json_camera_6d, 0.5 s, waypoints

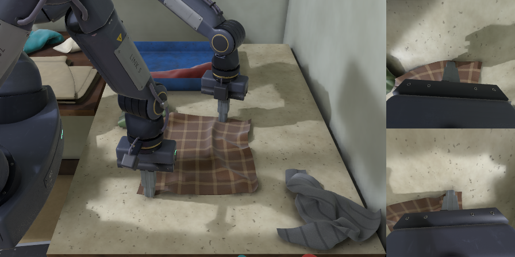R -91 129 837, -1 82 57, -99 -8 10, 0. L 80 -32 1059, 0 81 59, 95 19 -26, 0. Base. Camera 611, 0 -81 -59
{"right": {"position": [-0.091, 0.129, 0.837], "rotation": [-0.129, 0.560, -0.818, -0.992, -0.078, 0.102], "gripper": 0.000}, "left": {"position": [0.080, -0.032, 1.059], "rotation": [0.327, -0.556, 0.765, 0.945, 0.192, -0.264], "gripper": 0.000}, "base": [0.000, 0.000, 0.000]}

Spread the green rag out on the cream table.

{"right": {"position": [-0.084, 0.103, 0.817], "rotation": [-0.115, 0.577, -0.809, -0.993, -0.075, 0.088], "gripper": 0.004}, "left": {"position": [0.075, -0.060, 1.043], "rotation": [0.318, -0.557, 0.767, 0.948, 0.189, -0.256], "gripper": 0.003}, "base": [0.000, 0.000, 0.000]}
